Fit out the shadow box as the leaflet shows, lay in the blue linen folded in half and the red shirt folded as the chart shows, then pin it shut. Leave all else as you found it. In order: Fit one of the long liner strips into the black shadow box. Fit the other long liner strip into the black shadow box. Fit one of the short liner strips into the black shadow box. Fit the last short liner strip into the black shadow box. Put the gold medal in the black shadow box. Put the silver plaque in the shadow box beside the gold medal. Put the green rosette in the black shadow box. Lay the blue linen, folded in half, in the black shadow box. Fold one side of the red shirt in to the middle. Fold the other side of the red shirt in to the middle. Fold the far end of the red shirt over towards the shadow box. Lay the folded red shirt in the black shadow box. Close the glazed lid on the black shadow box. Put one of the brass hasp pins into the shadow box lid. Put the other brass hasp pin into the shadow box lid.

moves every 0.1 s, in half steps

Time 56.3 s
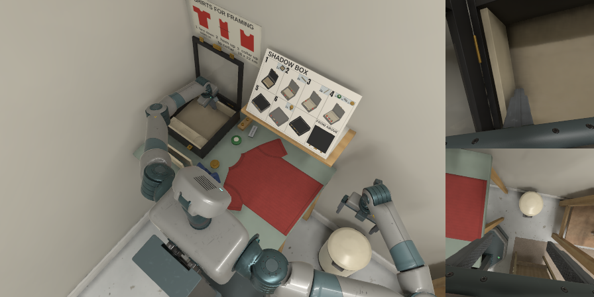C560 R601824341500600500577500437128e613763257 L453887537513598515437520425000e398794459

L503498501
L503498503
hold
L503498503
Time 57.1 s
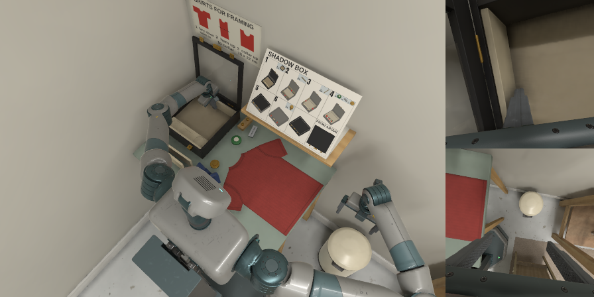C560 R601824341500600500577500437128e613763257 L453887537513598515436520425000e400794460

hold
L499498498500500500500
hold
hold
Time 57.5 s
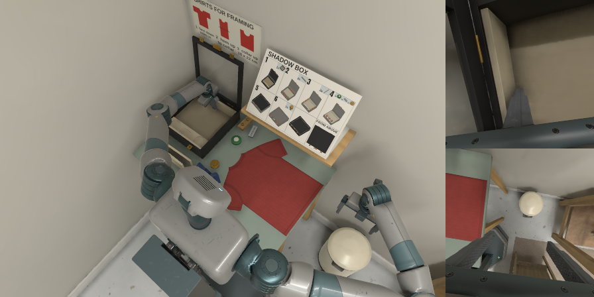C560 R601824341500600500577500437128e613763257 L453887537512598515437520425000e400794460

L485472482502502499510
L470444466502502499509
L464410462
L464400462499500498505
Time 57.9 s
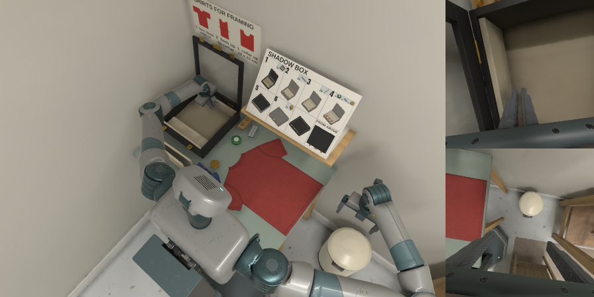C560 R601824341500600500577500437128e613763257 L450879533512598516436520426008e389790459

L471392468
L471394468498500501503
L462402461495500504500
L450412453490500508503
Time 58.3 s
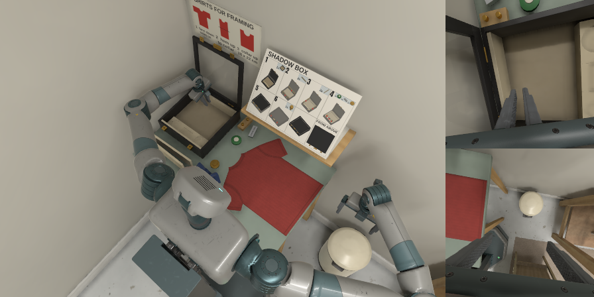C560 R601824341500600500577500437128e613763257 L444861528512598516436520426015e377781457

L440418444486500509500
L437420441486500509500
L435420437486500509500
L435422437485500510505
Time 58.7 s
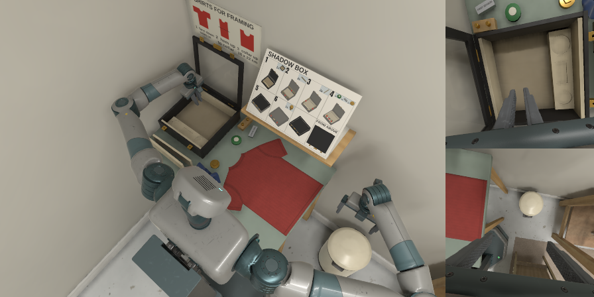C560 R601824341500600500577500437128e613763257 L434848518507599509435511425018e367773454

L435422437485500510500
L439426442485500512500
L456448457
hold
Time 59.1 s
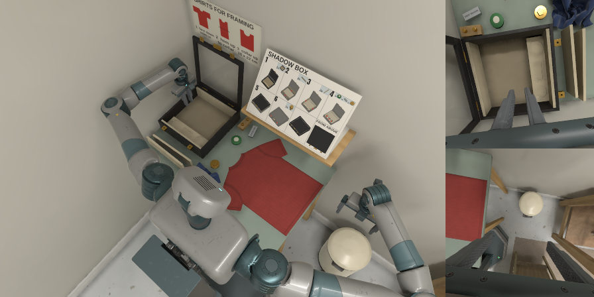C560 R601824341500600500577500437128e613763257 L424835509501600502435502424023e360767451

hold
hold
hold
hold
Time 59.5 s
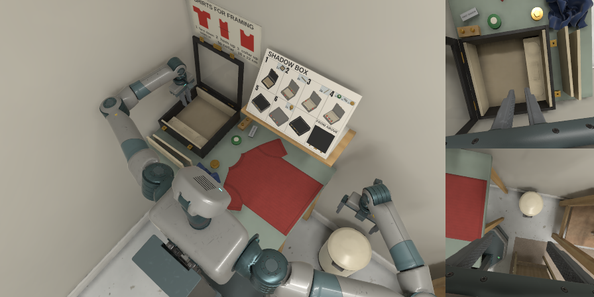C560 R601824341500600500577500437128e613763257 L423835508500600501435501424023e359767450

L486512473
L471526451
L459536432500498500500
L456538429
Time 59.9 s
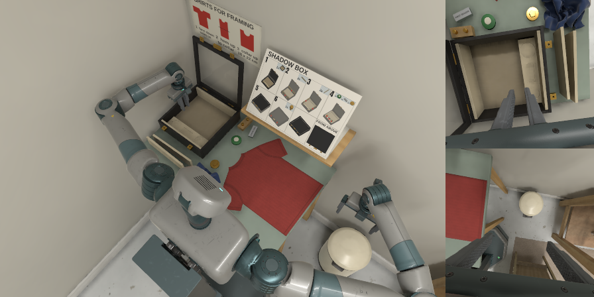C560 R601824341500600500577500437128e613763257 L419839502500600501435500424023e354766447

L458538428
L459540430
L458540428497498499500
L458540428
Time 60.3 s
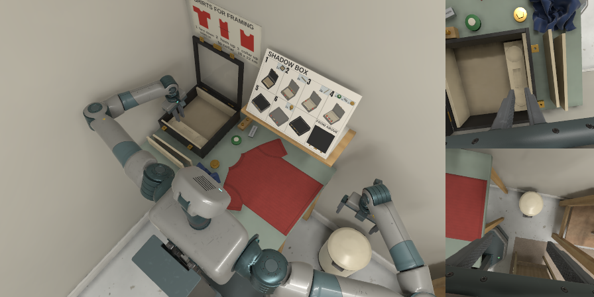C560 R601824341500600500577500437128e613763257 L412846490500600501436500424023e344762439

L458538428
L460538428500498500500
L458540428
L460540429500498500500
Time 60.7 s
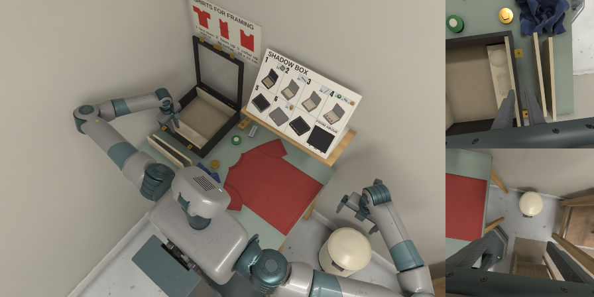C560 R601824341500600500577500437128e613763257 L404853478500600501436500423023e338756433

L459542432
L461546438
L467558448
L475570462
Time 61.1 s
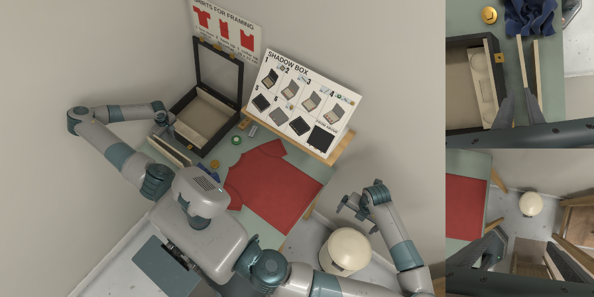C560 R601824341500600500577500437128e613763257 L397862467500600501437500422023e334752428

L485580478
L492580490500498500500
L498558494
hold
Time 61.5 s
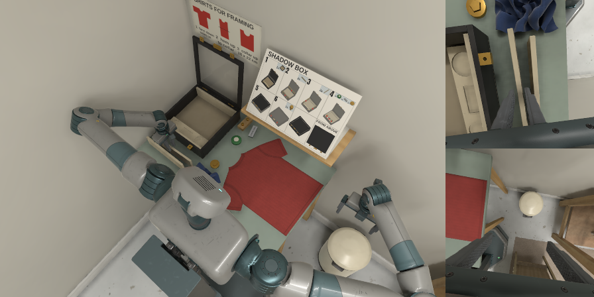C560 R601824341500600500577500437128e613763257 L395875465500600500438500422023e336756431

hold
hold
L499498498500500500477
L499498498
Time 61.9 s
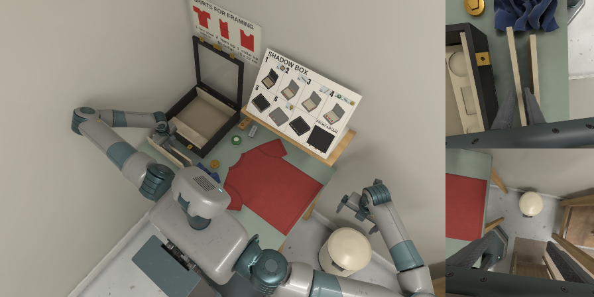C560 R601824341500600500577500437128e613763257 L395876464500600500438500422021e336757431

hold
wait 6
L502500499
hold
hold
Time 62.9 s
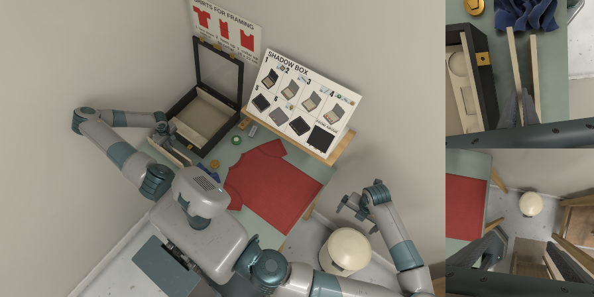C560 R601824341500600500577500437128e613763257 L396876464500600500438500422011e336757432

hold
L499462498
L499424498e478470476
L499392498e469460463
